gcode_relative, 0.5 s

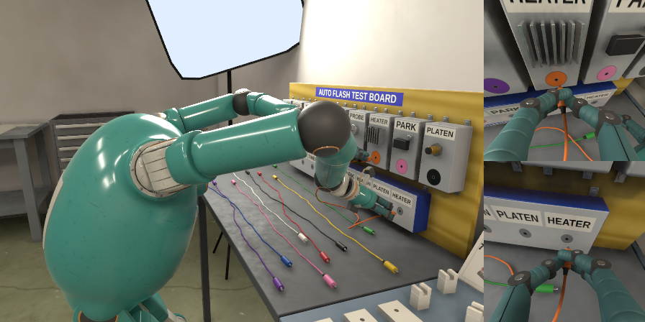R 651 -217 78, 84 6 -54, 15 -98 11, 0, tips 0 -8 144, 12 -1 143, -12 15 148. L 652 -102 209, 85 -17 -51, -21 -98 -2, 0, tips 0 8 143, 12 3 144, -12 -15 148. Base. Camera 2 -937 462, 29 92 -25, 95 -31 -2

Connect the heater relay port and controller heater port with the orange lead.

T1 G91 G1 X6.5 Y3.7 Z2.6 A0.0 B-0.7 C0.0 S0.0
T2 G91 G1 X6.0 Y2.8 Z1.2 A-0.3 B0.7 C1.0 S0.2
